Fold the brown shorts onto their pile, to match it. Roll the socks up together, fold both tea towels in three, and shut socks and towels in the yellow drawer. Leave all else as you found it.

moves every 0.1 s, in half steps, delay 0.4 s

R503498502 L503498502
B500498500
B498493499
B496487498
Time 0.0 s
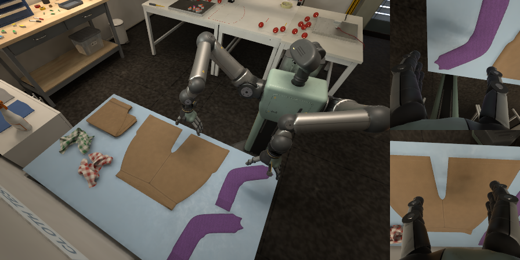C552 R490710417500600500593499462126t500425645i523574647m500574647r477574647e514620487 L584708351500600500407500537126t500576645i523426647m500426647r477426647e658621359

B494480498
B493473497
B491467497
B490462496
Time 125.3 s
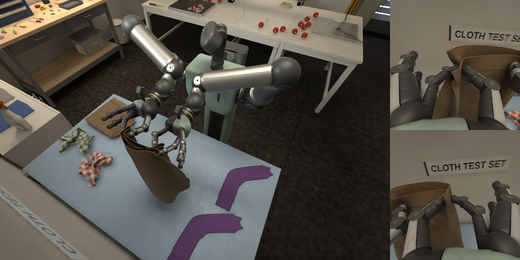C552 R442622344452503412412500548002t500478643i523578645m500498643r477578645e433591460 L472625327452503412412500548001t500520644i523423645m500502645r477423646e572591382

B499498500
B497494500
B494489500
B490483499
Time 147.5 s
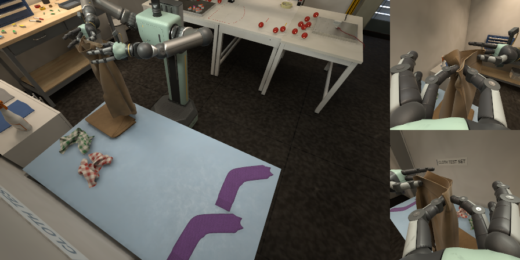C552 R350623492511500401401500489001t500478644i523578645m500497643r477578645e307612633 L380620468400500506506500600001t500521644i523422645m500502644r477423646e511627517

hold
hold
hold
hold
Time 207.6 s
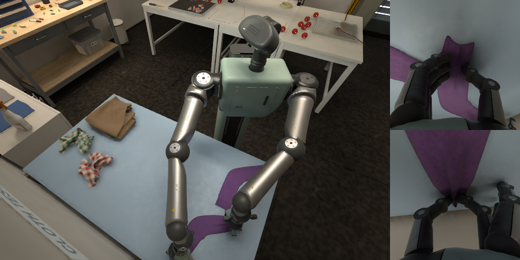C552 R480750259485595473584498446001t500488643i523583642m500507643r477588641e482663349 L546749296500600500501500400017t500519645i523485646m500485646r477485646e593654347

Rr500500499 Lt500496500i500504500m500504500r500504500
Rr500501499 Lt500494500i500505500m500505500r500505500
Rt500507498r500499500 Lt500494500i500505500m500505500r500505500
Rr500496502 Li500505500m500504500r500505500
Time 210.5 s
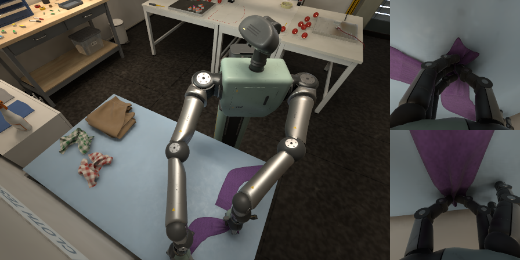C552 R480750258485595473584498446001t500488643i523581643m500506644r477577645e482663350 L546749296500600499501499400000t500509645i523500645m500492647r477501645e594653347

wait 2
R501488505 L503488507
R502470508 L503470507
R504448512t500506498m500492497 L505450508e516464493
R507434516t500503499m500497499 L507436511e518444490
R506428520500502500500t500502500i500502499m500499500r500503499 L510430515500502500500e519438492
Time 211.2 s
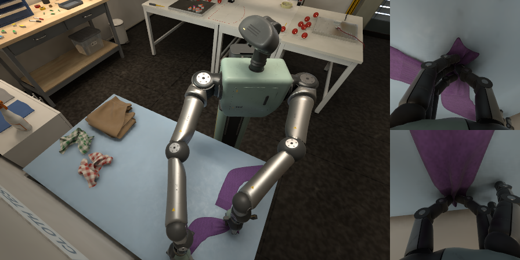C552 R480750259485595473584498446001t500488643i523581644m500506644r477577645e481663350 L546749296500600500501500400000t500509645i523500645m500491647r477501645e595653347

R503430525503504499500i500504498m500498500r500505498 L506432518500506500500e513446498
R498430534504506498500t500504499m500497499 L503432523502506501500e512444500
R492432540501506498500t500505498i500502499m500495498r500502499e465464512 L500434528502506501500e510440503
R488438547501506498500t500506498i500499501m500493497r500499501e459458517 L498438534500506500500e509444505
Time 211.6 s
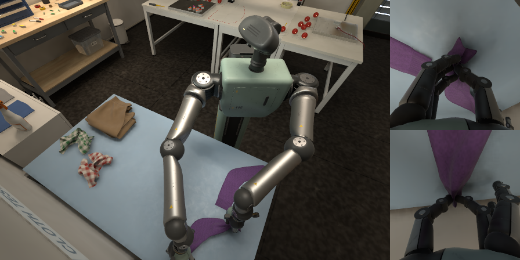C552 R481739260485595473584498446001t500488644i523578645m500507644r477577645e474658351 L546738298500600499501499400000t500507645i523502644m500490648r477501645e600641344

R487446553503506499500t500507497i500498501m500491496r500498501e461452518 L498448538500506500500e504458505
R488464556504508498500t500508497i500497501m500490496r500497501e464454521 L498464538500508500500e504468505
R489478554504508498500t500509496m500488495e466460522 L499478537500508500500e501470505
R491488553504508498500i500498501e470472522 L499490537502508501500e502480504
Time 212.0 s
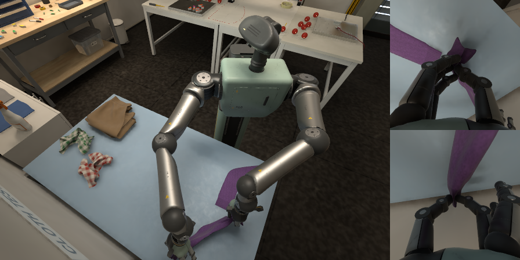C552 R480724267485595474582498443001t500488644i523581643m500507645r477581643e465650355 L546724302500600500496500400000t500507645i523502644m500490648r477501645e604628344

R490492555504508498500t500508497m500490496r500499501e473476521 L499494537502508501500
R492496556504510498500t500505498m500495498e471478525 L498496538502508501500
R491494558504510498500t500504499i500502499m500496499r500501500e473472526 L498494538500510500500
R490494559504508498500i500504498r500503498e475468527 L499496541500510500500
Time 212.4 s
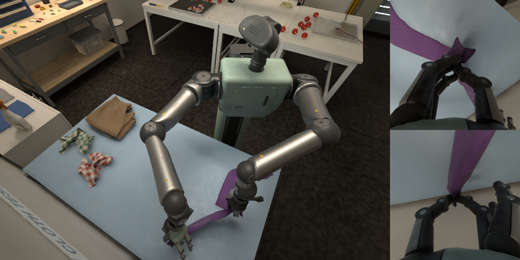C552 R476717280485596477578498437000t500489644i523578645m500507645r477578645e456641361 L545717311500600499490499401000t500507645i523502644m500490648r477501645e607621345

R491496562504510498500i500505498m500496499r500504498e477470526 L500498542501510498500
R492494563504510498500i500504498r500504498e479468527 L500496542500508500500
R491496565504510498500r500503498e476470532 L498498546500508500500
R491496565504508498500t500505498m500494498r500502499e478470533 L498498546502510501500
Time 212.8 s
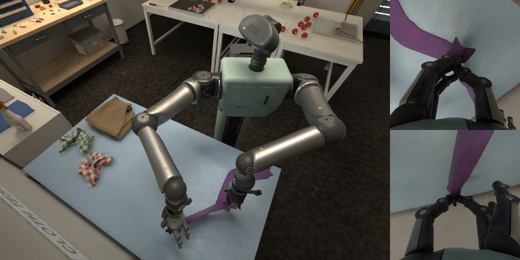C552 R474716292485597480574498432001t500488645i523579644m500507645r477579645e448635368 L544716319500600500483500402000t500507645i523502644m500490648r477501645e609619345

R492496568504508498500m500495498e480470533 L500496547502510501500
R493496570504510498500i500501500e477474538 L500496547500510500500
R492496572504510498500e479476539 L499498548500510500500
R490496575504510498500e474492543 L500498551500508500500
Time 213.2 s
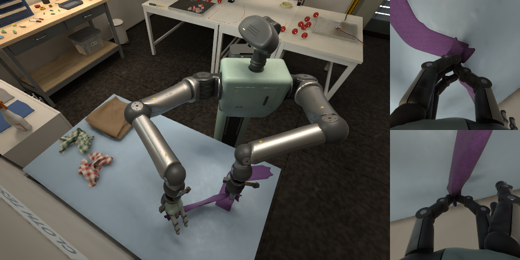C552 R472716304485597483569498428001t500489645i523583643m500507645r477582643e442628376 L543716327500600500477500403000t500507645i523502644m500490648r477501645e610618345

R491496576504508498500e470508545 L500498551500508500500
R491498576505508499500e470512545 L499498553500510500500
R490498578504510498500e474514547 L499498556500510500500
R491498581503510499500e474514552 L499498556502508501500
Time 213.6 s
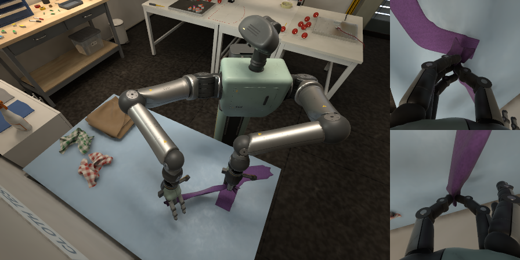C552 R469715319485598487564499423001t500489645i523584642m500507645r477584642e436624386 L543716337500600500470500405000t500507644i523502644m500490648r477501645e611617346

R491496581503508499500e477508554 L500498554502508501500
R493498566503506499500m500494498e486500543 L501498545500508500500
R497498545503506499500m500495498e493494526 L500498531500506500500
R500498523 L501500517
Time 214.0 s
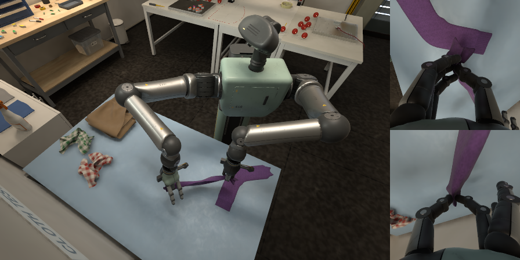C552 R467715336486599490558500419001t500489645i523584642m500507645r477584642e430627397 L542715349500600500463500407000t500507644i523502644m500490648r477501645e610616346

hold
hold
hold
hold
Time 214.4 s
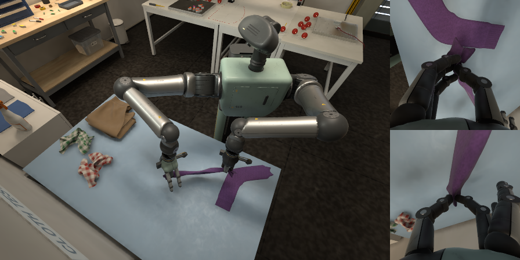C552 R465715349486599492554500416001t500489645i523584642m500507645r477584642e427627405 L541715357500600500459500409000t500507644i523502644m500490648r477501645e609616346

hold
R502498501r500501500 L502498501
L500498500
hold
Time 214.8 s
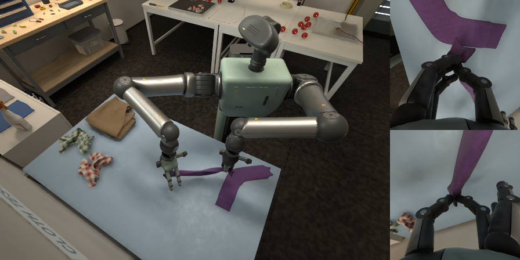C552 R465715349486599492554501416001t500489645i523584642m500507645r477584642e427627405 L541715357500600501459500409000t500507644i523502644m500490648r477501645e609616346

hold
Rr500501499
hold
Rr500500499
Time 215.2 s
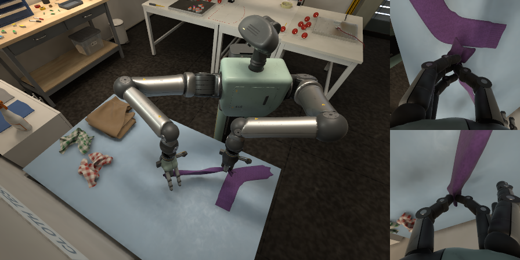C552 R465715349486599492554501416001t500489645i523584642m500507645r477585642e427627405 L541715357500600501459500409000t500507644i523502644m500490648r477501645e609616346

Rr500499500
B498500507
B493501519
B487501533
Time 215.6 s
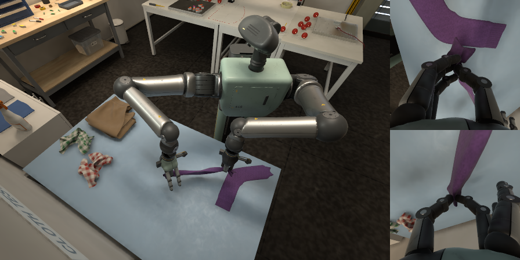C552 R465715349486599492554501416001t500489645i523584642m500507645r477585642e427627405 L541715357500600501459500409000t500507644i523502644m500490648r477501645e609616346

R504494505 B482501546
B478502557
B475502565
B474502571
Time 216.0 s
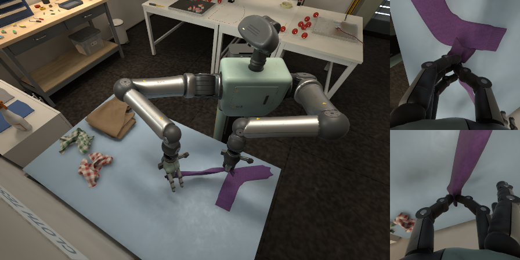C552 R470715346487599492559501419001t500489645i523584642m500507645r477584642e430627400 L546715358500600501464501407000t500507644i523502644m500490648r477501645e614616351

B473501573
B473501572
B475501568
B478502560
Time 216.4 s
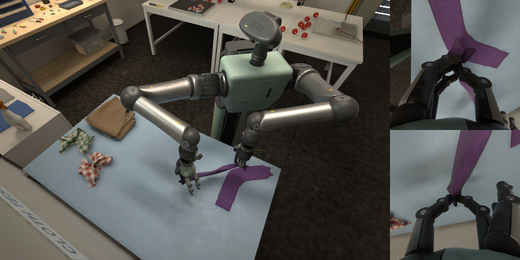C552 R492715340489599489573501432001t500489645i523584642m500507645r477584642e442627385 L564715366500600500482500402000t500507644i523502644m500490648r477501645e632616372

B482502549
B486501539
B491500524
B496500510
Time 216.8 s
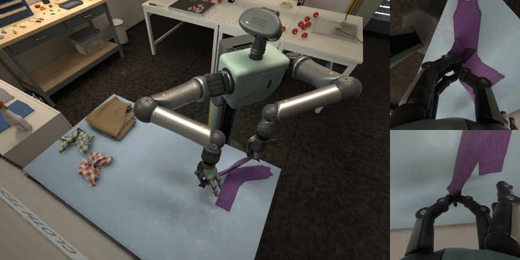C552 R518715338491599487586501449001t500489645i523584642m500507646r477584642e457627372 L582715379499600500504500400000t500507644i523502644m500490648r477501645e646616397

hold
hold
hold
hold
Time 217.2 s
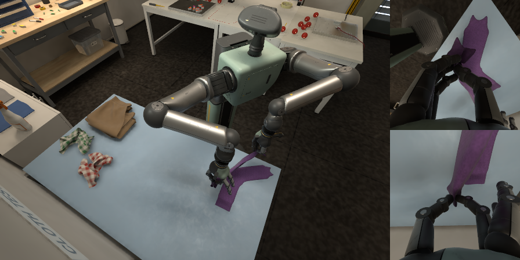C552 R525715338492599486589501455001t500489645i523584642m500507646r477584642e464627367 L586715383499600500511500401000t500507644i523502644m500490648r477501645e650616408

hold
hold
hold
hold
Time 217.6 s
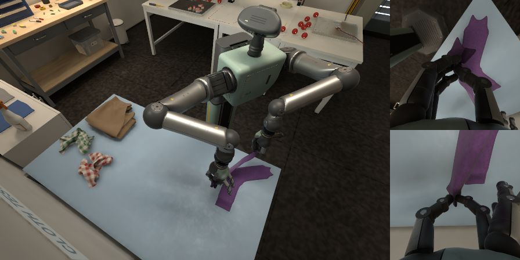C552 R525715338492599486589501455001t500489645i523584642m500507646r477584642e464627367 L586715383499600500511500401000t500507644i523502644m500490648r477501645e650616408

hold
hold
hold
hold
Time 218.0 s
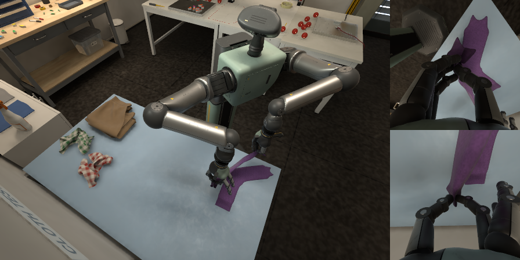C552 R525715338492599486589501455001t500489645i523584642m500507646r477584642e464627367 L586715383499600500510500401000t500507644i523502644m500490648r477501645e650616408

hold
hold
hold
hold
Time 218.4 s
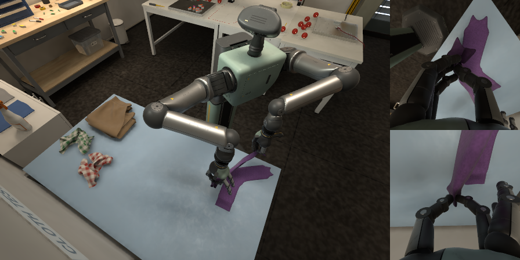C552 R525715338492599486589501455001t500489645i523584642m500507646r477584642e464627367 L586715383499600500510500401000t500507644i523502644m500490648r477501645e650616408

hold
hold
hold
hold
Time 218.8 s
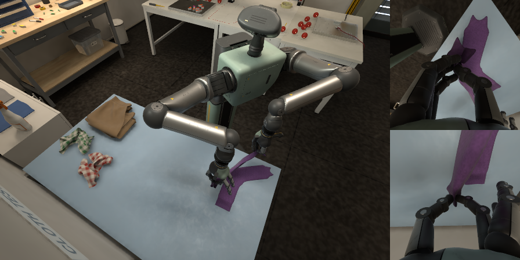C552 R525715338492599486589501455001t500489645i523584642m500507646r477584642e464627367 L586715383499600500510500401000t500507644i523502644m500490648r477501645e650616408

R499508509 L498508508
R497518512 L494518513
R496530514 L496528514
R496536514 L497536512498500499500
R500540507 L500540507
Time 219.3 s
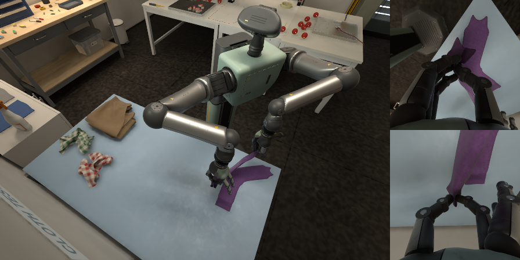C552 R525716338492599486589501455001t500489645i523584642m500507646r477584642e463627367 L586716383499600500511500401000t500507644i523502644m500490648r477501645e650617408

R504542500 L503542499
R509540493 L507542492
R511540490 L512540488
R513536487 L514536485
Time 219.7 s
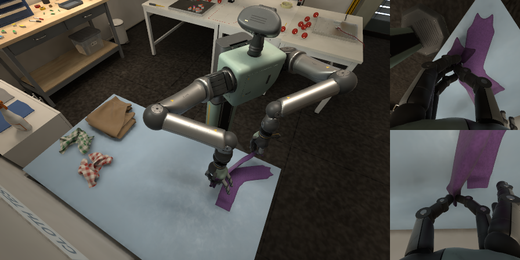C552 R524724340492599486589501455001t500489645i523584642m500507646r477584642e464630366 L585724385500600500510500401000t500507644i523502644m500490648r477501645e649622406

R515532483e518514483 L515534483
R518528478e524518479 L517530480
R520528475e528518477 L520528475
R524524472 L524526472
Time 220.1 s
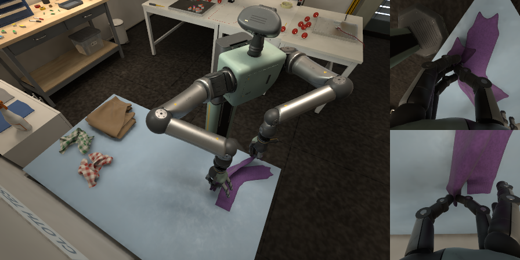C552 R526733337492599487589501455001t500489645i523584642m500507646r477584642e468631363 L587733382500600500511500401000t500507644i523502644m500490648r477501645e649627405

R524522472 L524524472
R525520471e531512479 L525520471
R522518471e524520484 L524518472
R518512478 L518512478
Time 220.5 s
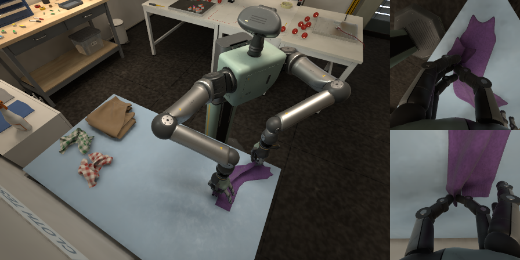C552 R530739332492599487589501455001t500489645i523584642m500507646r477584642e474634358 L591739378500600500510500401000t500507644i523502644m500490648r477501645e649631404

R513506487 L513506487
R508500495 L506502494
R502498501
L501498503
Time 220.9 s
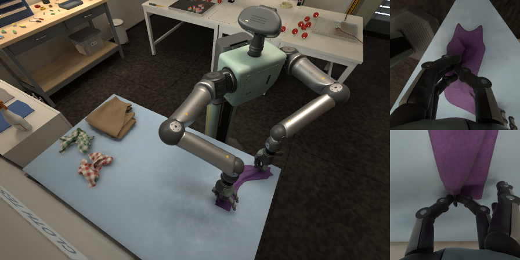C552 R535744325492599487589501455001t500489645i523584642m500507646r477584642e479637354 L596744370500600500511500401000t500507644i523502644m500490648r477501645e650634404

hold
hold
hold
R503500499 L503500499
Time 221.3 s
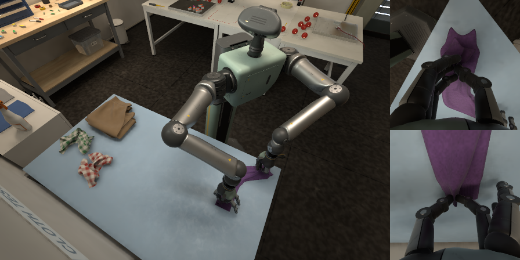C552 R536744324492599487589501455001t500489645i523584642m500507646r477584642e480637354 L597744369500600500510500401000t500507644i523502644m500490648r477501645e650635404

R507504497 L507504497
R509506493 L509508493
R510508492 L512508491
R511508490 L512508491
R509508489 L512510491
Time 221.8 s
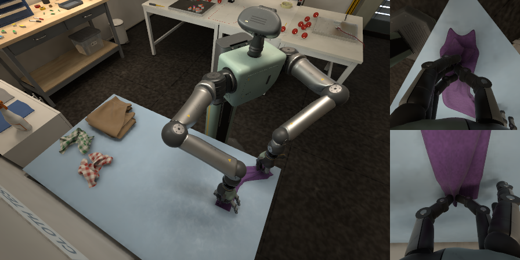C552 R536745324492599486589501455001t500489645i523584642m500507646r477584642e481638353 L598745369500600500510500401000t500507644i523502644m500490648r477501645e650635404

R507506492498498499500 L509508493
R505504496 L507504497
hold
hold
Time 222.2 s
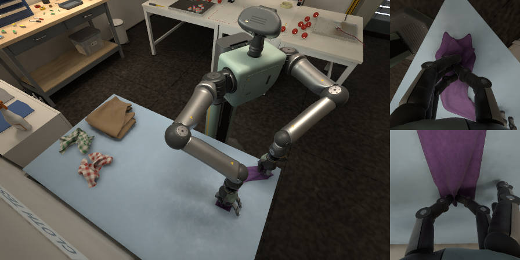C552 R539747321492599487589501455001t500489645i523584642m500507646r477584642e484638352 L600747366500600500510500401000t500507644i523502644m500490648r477501645e650636404

L502498501500498500500
hold
L501500503
hold
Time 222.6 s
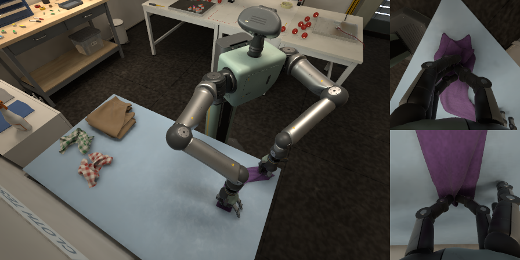C552 R539748320493599486590500455001t500489645i523584642m500507646r477584642e485639351 L601748366500600500511500401000t500507644i523502644m500490648r477501645e651637404

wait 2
Rt500502499i500502498m500497499r500502499 Lt500493496i500498501m500507497r500498500
Rt500494500i500509494m500507500r500508495 Lt500506500i500486503m500496499r500486502
Rt500485500i500516489m500517501r500513492 Lt500520501i500475503m500485499r500476502
Rt500482500i500513491m500520501r500513491 Lt500524501i500472502m500484499r500473502
Ri500510492m500515501r500510493 Lt500521500i500479500m500484499r500480500
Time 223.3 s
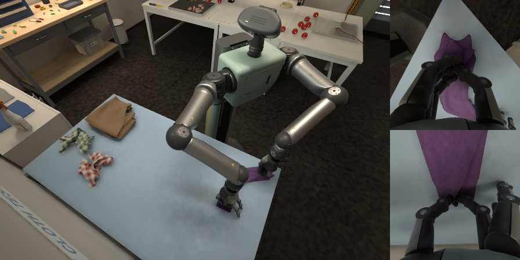C552 R539748320493599486590500455001t500489645i523584642m500507646r477584642e485639351 L601748366500600500511500401000t500507644i523502644m500490648r477501645e651637404

Ri500506495r500507494 Lt500512500m500490500r500488500
hold
Lt500502500
Lm500499500
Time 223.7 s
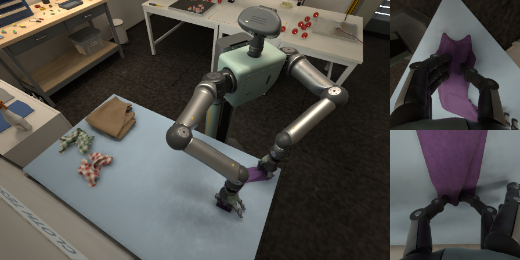C552 R539748320493599486590500455033t500474645i523599632m500525647r477598633e485639351 L601748365500600500511500401033t500526645i523476647m500476647r477476647e651637404

Rr500502498
hold
hold
Rr500502498
hold
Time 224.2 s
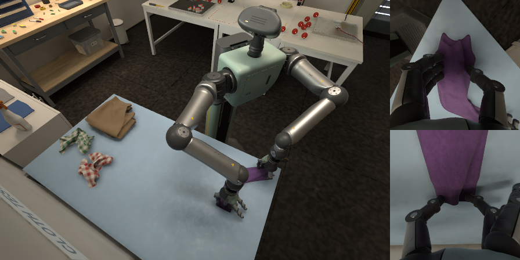C552 R539748320493599486590500455039t500470645i523603629m500528647r477597634e485639351 L601748365500600500511500401044t500531645i523470646m500470647r477470647e651637404

hold
Rr500503498
hold
Rr500504497
Rr500505496
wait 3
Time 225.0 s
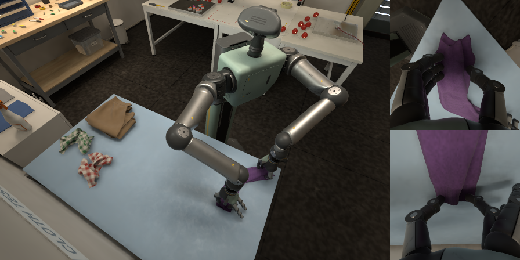C552 R539748320493599486590500455039t500470645i523603629m500528647r477599632e485639351 L601748365500600500511500401044t500531645i523470646m500470647r477470647e651637404

R501474503 L501474503e497480501
R501448503 L501450503
R502436504 L501436503
R501438505 L503434507
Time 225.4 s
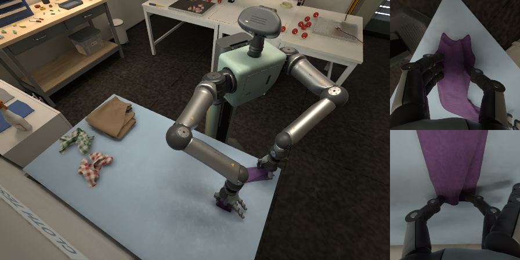C552 R539748320493599486590500455039t500470645i523603629m500528647r477603629e485639351 L601748366500600500511500401044t500531645i523470646m500470647r477470647e651637404

R504450505 L517442510
R507466509 L532456517
R511474513 L550464525
R515478518 L564468534
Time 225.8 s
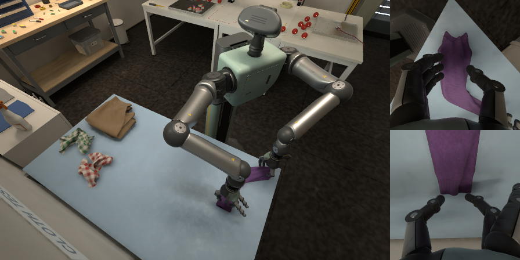C552 R539735320493599486590500456040t500470645i523603629m500528647r477603629e482634353 L601734366500600500511500401044t500531645i523470646m500470647r477470647e652628406

R516482524 L576472544
R518484525 L587472550e571468552
R520484526 L592476553
R520486526 L595478552
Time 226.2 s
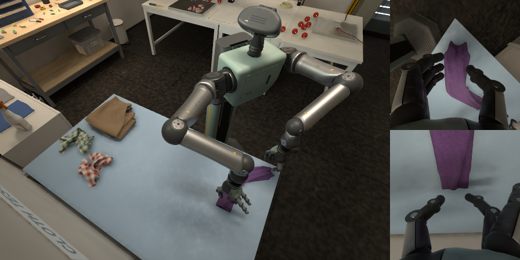C552 R541730323493599486590500456040t500470645i523603629m500528647r477603629e482632353 L613726372500600500511500401044t500531645i523470646m500470647r477470647e663622411

R520488526e519490492 L594480554
R520490526e520484494 L591480555
R518490525e518486494 L585480553
R517488522503498499500e519486495 L578480552501498498500
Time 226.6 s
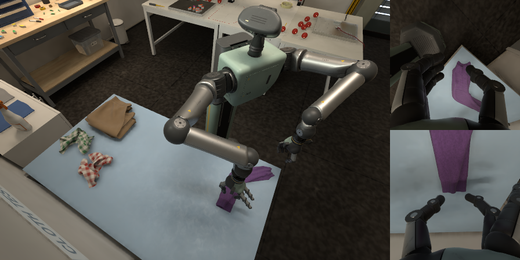C552 R545727328493599486590500456040t500470645i523603629m500528647r477603629e484631353 L630722381500600500511500401044t500531645i523470646m500470647r477470647e680616425

R516488519504498498500e518482497 L573478549501496498500
R516490519504496498500e515482498 L571480549500494500500
R516490519505496499500e509490496 L569480548500494500500
R516490519505496499500 L571482549501494498500
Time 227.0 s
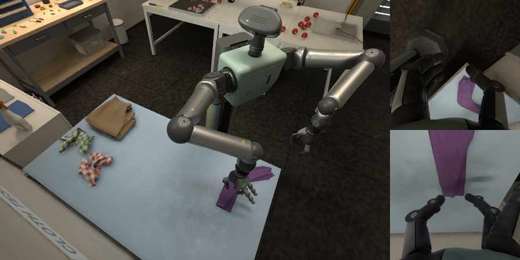C552 R549725333493599487590501456040t500470645i523603629m500528647r477603629e487627352 L649718393500600500512500401044t500531645i523470646m500470647r477470647e693613442

R516492519505496499500 L571482552501494498500
R517492518504494498500 L569482553500494500500
R520490517505494496500 L569482553500496500500
R519490519507496497500 L570482554500494500500e515508579
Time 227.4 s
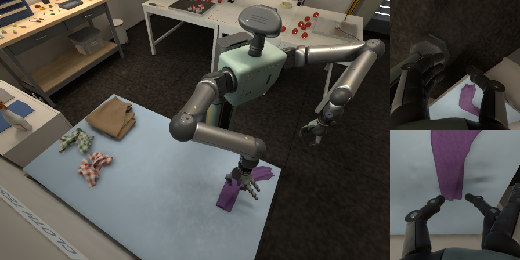C552 R553723336494599490591501458040t500470645i523603629m500528647r477603629e489625351 L664714403500600500516500401044t500531645i523470646m500470647r477470647e701612459

R517492518505496499500 L567484555501494498500
R518494516504496498500 L567484555501494498500
R520494514504496498500 L566486556500494500500
R518494516505496499500 L566486556500494500500
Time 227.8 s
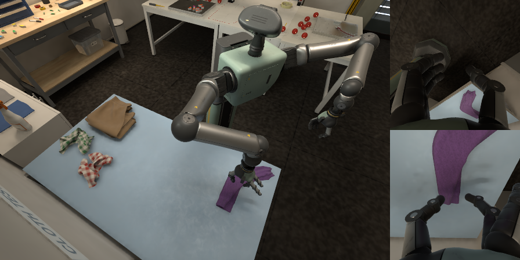C552 R557722340497600494593501462040t500470645i523603629m500528647r477603629e491624351 L679710414499600499520499402044t500531645i523470646m500470647r477470647e707615479

R518496516505496499500 L565488558501494498500
R518498516504496498500 L564488557501494498500e493510559
R513498513504496498500 L549490546501496498500e490494543
R508498510 L533492531e492490525
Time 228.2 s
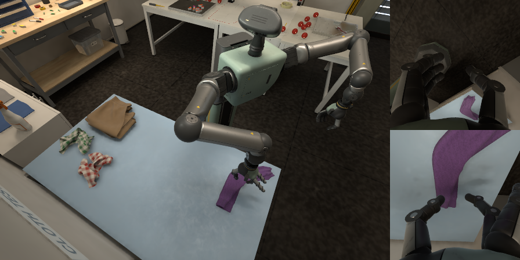C552 R561721343498600497594501465040t500470645i523603629m500528647r477603629e494624350 L694708426499600499524499403044t500531645i523470646m500470647r477470647e709621496

L516496516501498498500
R499500502501500498500
hold
hold
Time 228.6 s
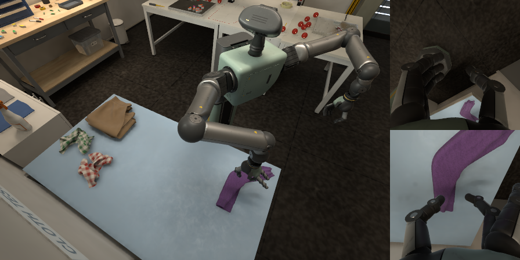C552 R565720346499600500595501467040t500470645i523603629m500528647r477603629e496624349 L705706436499600499527499404044t500531645i523470646m500470647r477470647e707623508

hold
hold
R497500501 L497498501
hold
